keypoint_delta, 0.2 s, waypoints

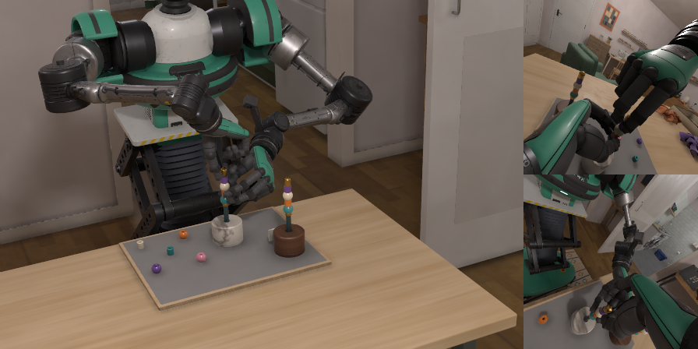R -109 716 1615, 1 100 1, 55 -1 83, 21, tips 15 29 124, 24 65 126, 6 64 125, -10 40 66, -22 39 59. L -103 770 1615, -76 42 -50, -55 -1 83, 9, tips 15 -33 124, 23 -56 125, 7 -58 125, -10 -43 56, -22 -42 51. Base. Camera 884, -2 41 91, 100 4 0

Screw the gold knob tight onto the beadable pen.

R501500500501499506493500492t500504500i500494500m500495500r500500500l500500500 L500500500505501492495501508t500491497i499505498m499505498r499500500l501501500 B500500500
